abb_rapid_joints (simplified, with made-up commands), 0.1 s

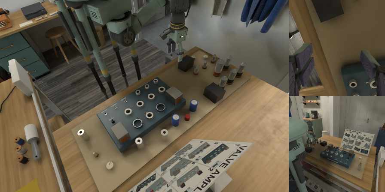R joints -87 106 64 130 60 99 65, 529 94 155, 0 -1 -100, 92 -40 0, 80. Torso joints 618. Base. Camera 925 -458 655, -50 38 -77, 71 70 -12
MoveAbsJ [-87.3,105.8,63.8,130.0,60.4,98.5,64.9], v10, fine, tool0;
g_MoveTo 80.0;
Set_torso [618.0];
Set_base [0.0,0.0,0.0];

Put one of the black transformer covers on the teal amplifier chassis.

MoveAbsJ [-92.9,104.5,69.3,126.9,65.9,97.0,62.4], v400, fine, tool0;
g_MoveTo 75.0;
Set_torso [617.0];
